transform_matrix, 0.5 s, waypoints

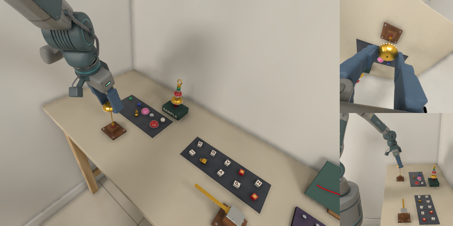R 497 190 129, 29 8 -95, 4 100 9, 45. Camera 192 -191 503, 67 32 -66, 51 -86 10
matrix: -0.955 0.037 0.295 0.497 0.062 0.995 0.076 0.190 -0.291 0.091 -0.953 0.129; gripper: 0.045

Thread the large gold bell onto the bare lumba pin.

matrix: -0.955 0.037 0.295 0.496 0.062 0.995 0.076 0.190 -0.291 0.091 -0.952 0.123; gripper: 0.040
